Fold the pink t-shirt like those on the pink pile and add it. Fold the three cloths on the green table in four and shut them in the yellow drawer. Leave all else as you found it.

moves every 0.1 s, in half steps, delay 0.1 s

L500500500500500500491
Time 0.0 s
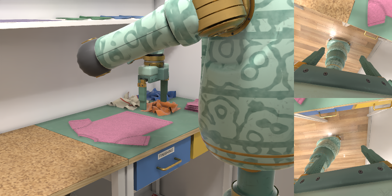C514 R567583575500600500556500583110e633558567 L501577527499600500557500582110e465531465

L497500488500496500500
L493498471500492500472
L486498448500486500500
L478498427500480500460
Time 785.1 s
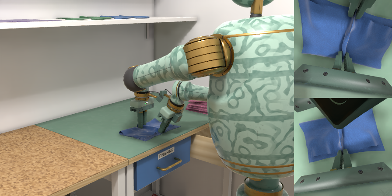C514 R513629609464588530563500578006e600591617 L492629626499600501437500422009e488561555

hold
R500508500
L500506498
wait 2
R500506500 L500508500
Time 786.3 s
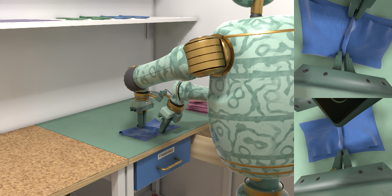C514 R513629609463588530563500578006e600591617 L492629626499600501437500422009e488561555

R500506500 L500508500
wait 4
R500508500
hold
L500506498
R500506500
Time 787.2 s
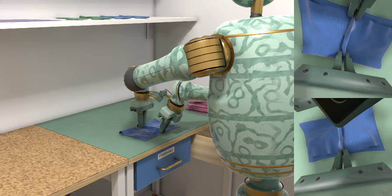C514 R513629609464588530563500578006e600591617 L492629626499600501437500422009e488561555

hold
hold
hold
R502504500 L502504500
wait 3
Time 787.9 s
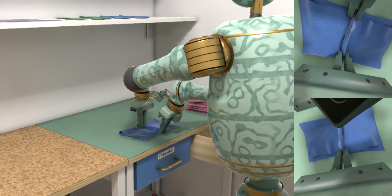C514 R513629609464588529563500578006e600591617 L492629626499600501437500422009e488561555

R502502500 L501502498
hold
R500502500500500500495
hold
hold
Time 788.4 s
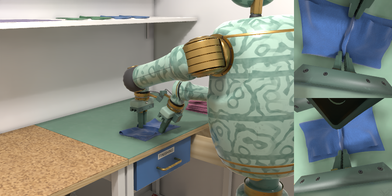C514 R513629609463588529563500578004e600591617 L492629626499600501437500422009e487561555

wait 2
R502496500 L500496500
R502490500500500498500 L502490500
R500482500 L502482500500502498500
R500476498498500499500 L500476498
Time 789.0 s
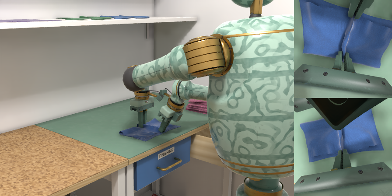C514 R513626609464589529563500578004e599590618 L492627626500600500437500423009e487560555

R500476498498502499500 L500472498
R498476500 L502472500498500500500
R498474500500500498500 L502472500
R500474500500500498500 L502474500
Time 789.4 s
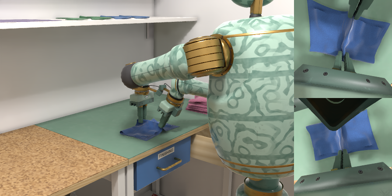C514 R513621609465589528563500577004e597589618 L492621626500600500436500423009e485557555

R500480498498500499500 L500478498
R500486498 L500484498
R500492500
L502498500500502500500
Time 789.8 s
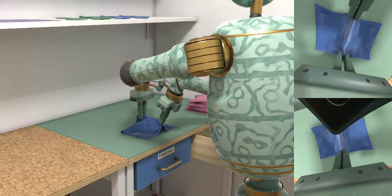C514 R512618609466590527563500577004e596588618 L492618626500600500436500423009e484556554

hold
hold
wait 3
R502494500 L500492500
R502486500 L500486500
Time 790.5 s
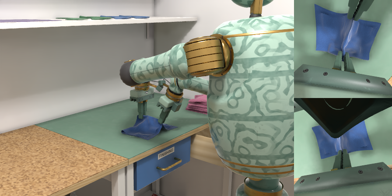C514 R512618609466590527563500577004e596588618 L492618626500600500436500423009e485556554

R502478500500500498500 L500478500500498500500
R500474500 L500474498
R500472498 L500470498
R500470498 L500470500
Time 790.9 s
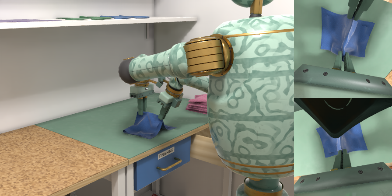C514 R513613609467590527563500577004e595587618 L492613626500600500436500423009e484554554

R500470500e490486509 L502470500500498500500
R502470500 L501470498
R502472500500500498500 L500472498
R500472498 L500470500500498500500
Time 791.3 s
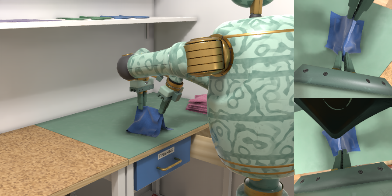C514 R513606609467590527563500577004e592584620 L492606626500600500437500422009e482549554

R500470500500498498500 L500470500
R502470501 L500470498500496500500
R502470501498494499500 L500470498500494500500
R500472502498490499500 L499472496500490500500
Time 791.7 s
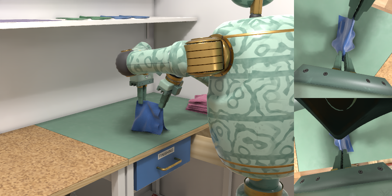C514 R513600609467591526561500579004e590581621 L492600626500600500440500420009e481546554

R503472503500490498500 L497472497500490500500
R503472505500490498500 L497472497500490500500
R503472505498488499500 L499472496500488500500
R503474505498488499500 L499472496500488500500
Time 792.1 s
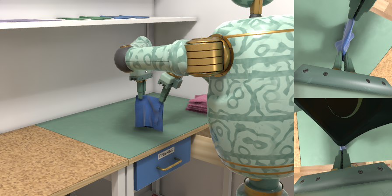C514 R513594611467592522554500584004e590577624 L491594625500600500447500415009e480542553

R503478505498490499500 L497478497500490500500
R503484503500492498500 L497486497500492500500
L497492497
hold
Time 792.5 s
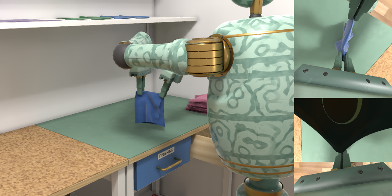C514 R514590612467592520550500587004e590575626 L491590624500600500452500413009e479540553

hold
R502498500 L502500500
hold
hold
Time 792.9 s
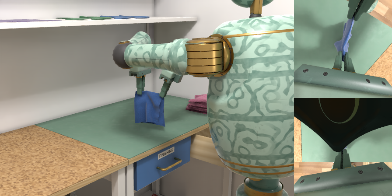C514 R514590612467592520550500587004e590575626 L491590624500600500451500413009e479540553

hold
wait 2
R502498501500494500500 L500498498500494500500
R505498505500486500500 L500496498500488500500
R508496508498480499500 L501494496500482500500
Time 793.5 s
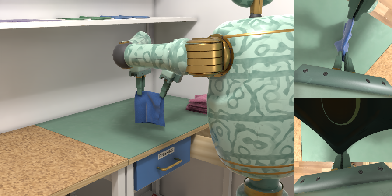C514 R514590612466592519547499588004e591575626 L491590624500600500454500411009e479539553

R511494512498476499500 L504494493498476500500
R513494513500472498500e517510504 L506494492498474500500
R516496515500472498500 L508496492500474500500
R516496515500472498500 L510496489500474500500
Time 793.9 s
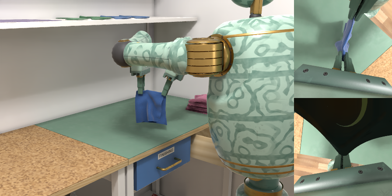C514 R516589615464593511529500596004e595577628 L491589623500600500471500404008e478538552

R516496515500474498500 L512496489500474500500
R516498515500474498500 L512498491500474500500
R516500515500472498500 L512498491500472500500
R513500513500472498500e512508499 L512498491500472500500
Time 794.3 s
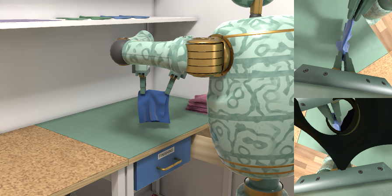C514 R520589618464593503509500600003e599578630 L494589621500600500490500400008e477536550

R511500512500472500500 L512498491500474500500
R513500511502474500500 L514500490498474500500
R513500513501474498500 L518498490498474500500
R513498513500472498500 L520498489500474500500e497482497
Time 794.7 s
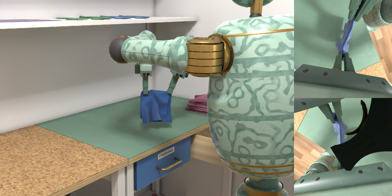C514 R522589621465594496489500599003e601579630 L497589619500600499511500401008e476534550

R515498513500472498500 L520498489500472500500
R515500513500472500500 L521498487500472498500
R513500513500474500500 L523498486500474498500
R513500513501474498500e512486518 L523500486500474500500
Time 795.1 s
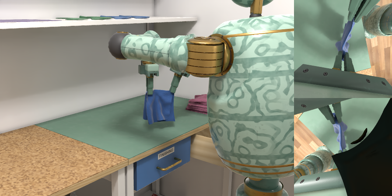C514 R525589624467594489468500595003e603579631 L501589617500600500532500405008e476531549

R515498513501472498500 L523498486500472500500
R515498513500472498500 L524498488500472500500
R513498511500472500500 L524498488498474500500
R511500510500472500500 L524498488498474500500
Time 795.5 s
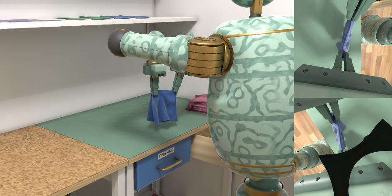C514 R528589627471594484451500587003e605576634 L506589614500600500549500413008e475529549

R511500510501474498500 L521498487500474500500
R511498510501474498500e508482515 L524500488500474500500
R510498508500472500500e507482513 L524500488500472500500
R510500508500472500500 L526498490500472500500
